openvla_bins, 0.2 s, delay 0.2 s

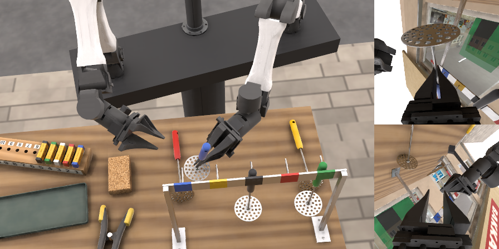R -77 44 1243, 83 55 -2, 52 -80 -29, 32. L 28 95 1184, -67 53 -51, 69 70 -17, 4. Camera 1228, -8 -55 -83

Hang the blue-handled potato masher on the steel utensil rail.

126 129 129 128 127 131 109 116 138 132 117 134 116 0
